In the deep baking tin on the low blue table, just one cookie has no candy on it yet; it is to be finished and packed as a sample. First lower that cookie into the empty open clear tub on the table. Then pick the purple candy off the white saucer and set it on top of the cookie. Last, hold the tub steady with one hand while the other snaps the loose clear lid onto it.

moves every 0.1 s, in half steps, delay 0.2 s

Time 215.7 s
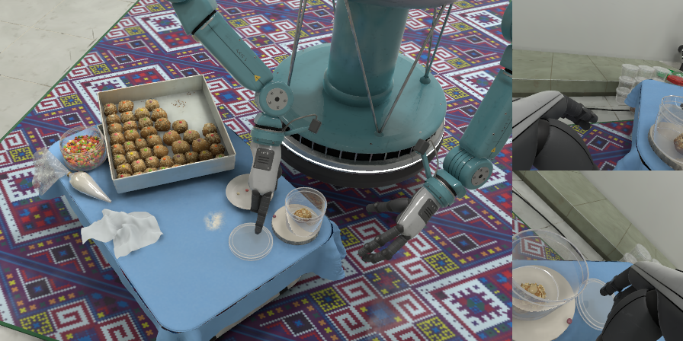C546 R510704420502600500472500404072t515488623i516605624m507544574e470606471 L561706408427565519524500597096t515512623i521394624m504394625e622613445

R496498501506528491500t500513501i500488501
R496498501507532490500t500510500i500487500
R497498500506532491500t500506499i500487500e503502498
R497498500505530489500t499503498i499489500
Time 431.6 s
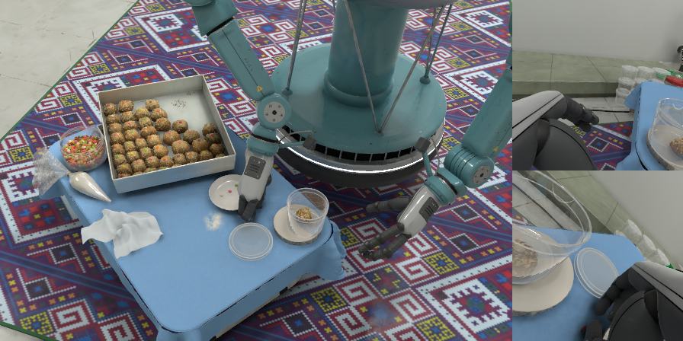C546 R504714425498600501458500409002t517534606i518560607m506543575e480611479 L560705408427565519525500597095t515508624i521398625m504398626e625613446

R503500498e503498490
R505500496e503498490
R505500496
R504500499
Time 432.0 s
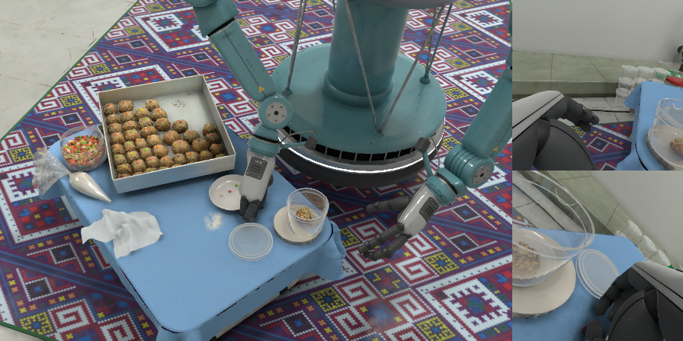C546 R505714425498600501458500409002t517534606i518560607m506543575e481611478 L560705408427565519525500597095t515508624i521398625m504398626e625613446

R504500499
R504500499
R503500498
hold
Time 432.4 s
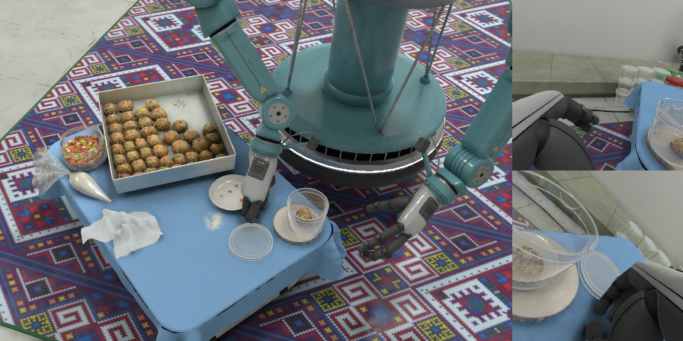C546 R506714424498600501458500409002t517535606i518560607m506543575e481611478 L560705408427565519525500597095t515508624i521398625m504398626e625613446

hold
hold
R501496502
R501492502
R502490506
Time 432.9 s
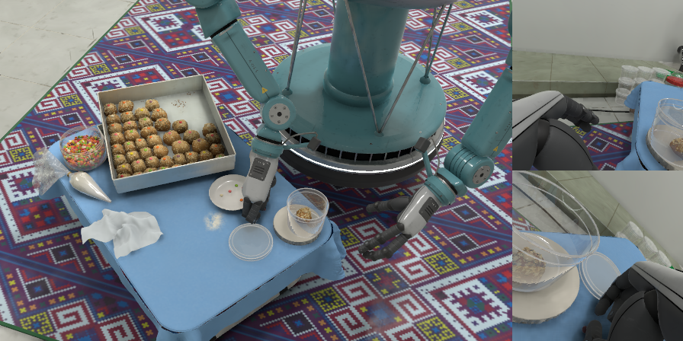C546 R506714424498600501458500409002t517535606i518560607m506543575e481611478 L561705408427565519525500597095t515508624i521398625m504398626e625613446

R504490512
R505492516
R505496516
R502498513
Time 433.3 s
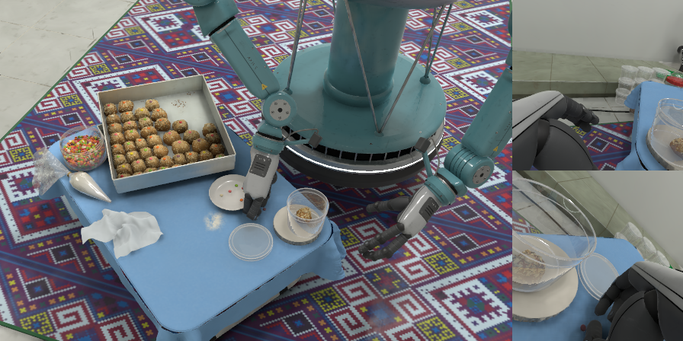C546 R507712426498600501458500409002t517535606i518560607m506543575e479611480 L561705408427565519525500597095t515508624i521398625m504398626e625613446

R503500508
hold
hold
hold
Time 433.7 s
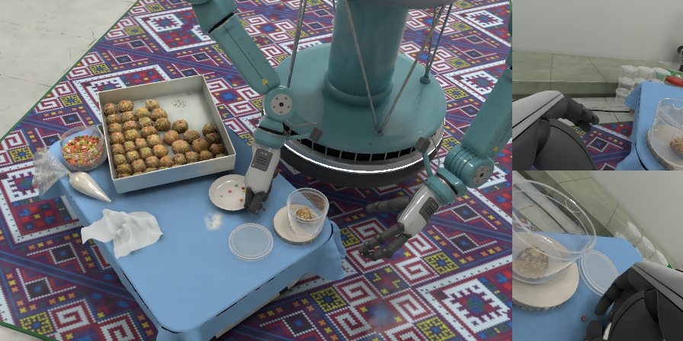C546 R507712428498600501458500409002t517535606i518560607m506543575e479611481 L560705408427565519525500597095t515508624i521398625m504398626e625613446

R502502496
R504502492
R504504492
R502508493
R502508496
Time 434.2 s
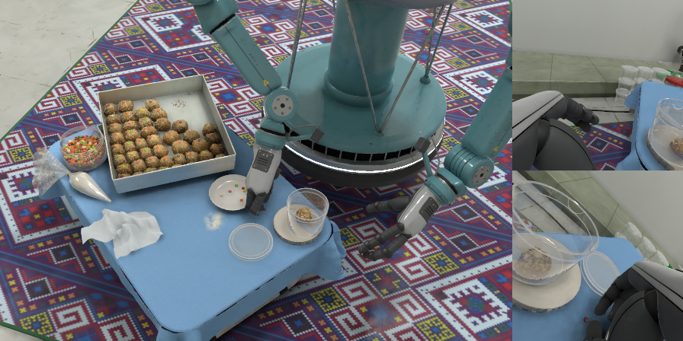C546 R508712427498600501458500409002t517535606i518560607m506543575e480611480 L560705408427565519525500597095t515508624i521398625m504398626e625613446

R502508499
R500504500501500502500
R500502500
hold
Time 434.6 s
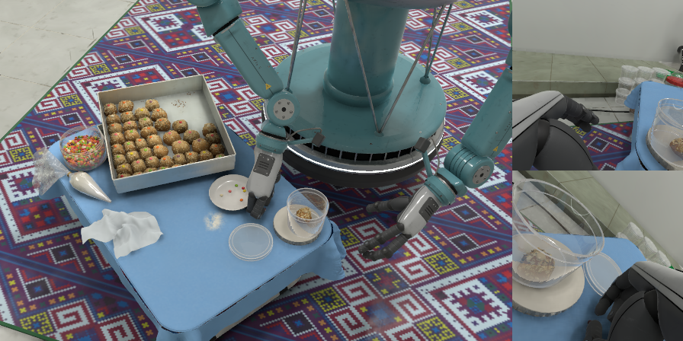C546 R508714427498600501458500409002t517535606i518560607m506543575e482612479 L560705408427565519525500597095t515508624i521398625m504398626e625613446

hold
hold
R501502502499500498500
R501506502
R501508502
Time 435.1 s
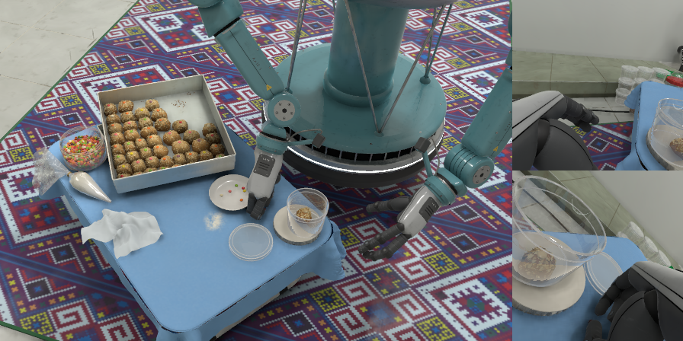C546 R508714427498600501458500409002t517535606i518560607m506543575e482612479 L561705408427565519525500597095t515508624i521398625m504398626e625613446

hold
R502504499
hold
hold
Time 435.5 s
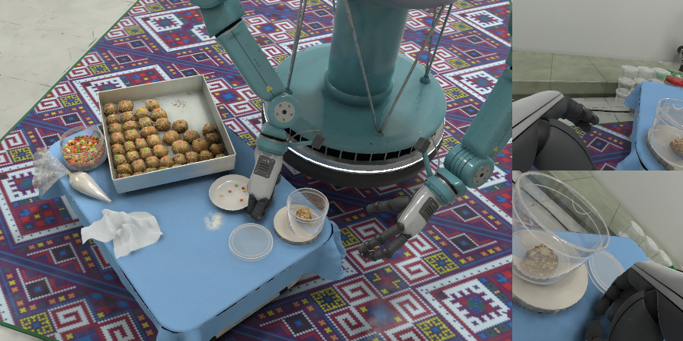C546 R509715427498600501458500409002t517535606i518560607m506543575e483612479 L560705408427565519525500597095t515508624i521398625m504398626e625613446

Ri500500501
hold
hold
Ri500501501
hold
hold
R498502501i499501501
R498504501
hold
hold
Ri499502501
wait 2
R498502501498502501500i499502502
R498502501497502502500
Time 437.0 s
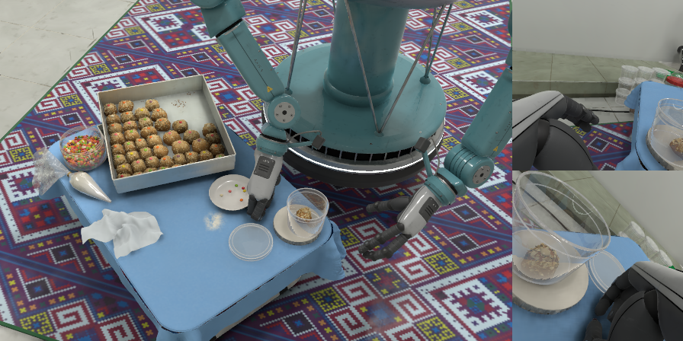C546 R509715427498600501458500409002t517534606i518559607m506543575e484612479 L560705408427565519525500597095t515508624i521398625m504398626e625613446

hold
hold
hold
Ri499502502
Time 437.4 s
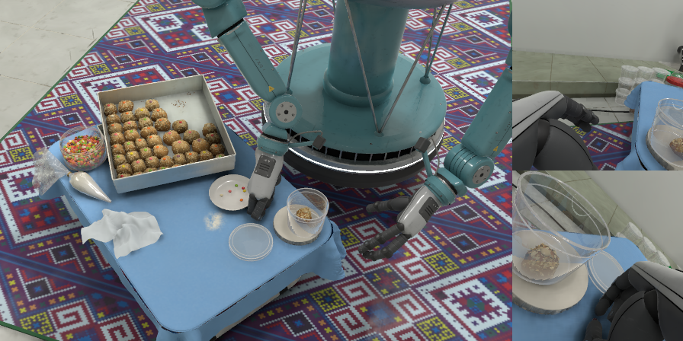C546 R509715427497600499457498410002t517534606i518559608m506543575e484612479 L561705408427565519525500597095t515508624i521398625m504398626e625613446

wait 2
Rt500504500i500496501
Ri500495500
Ri501495500
R500504503t501502500i501495500
Rt500502500i500495500
Rt500498499i500499499m500500499
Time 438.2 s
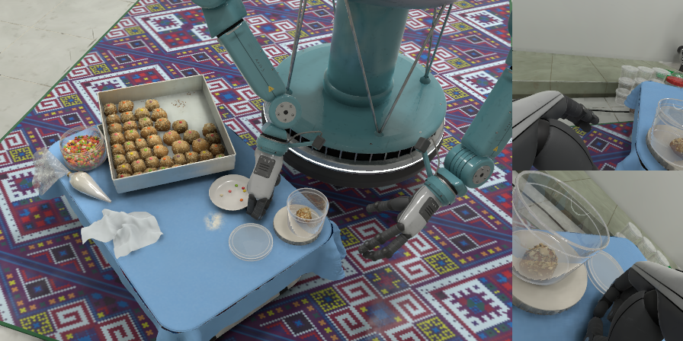C546 R508715426497600499457498410000t517538606i519555608m506543574e484612479 L561705408427565519525500597095t515508624i521398625m504398626e625613446

Rt500499499m500500497
hold
Rt500502499i500498500m500500497
Rm500500498
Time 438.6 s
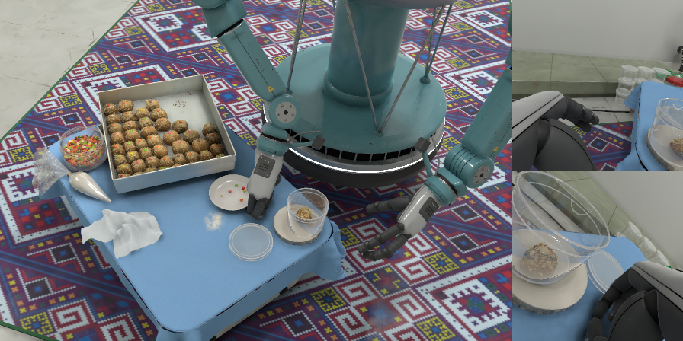C546 R508715427497600499457498410000t517537606i519554607m506543572e484612479 L560705408427565519525500597095t515508624i521398625m504398626e625613446

Rm500500498
hold
hold
hold
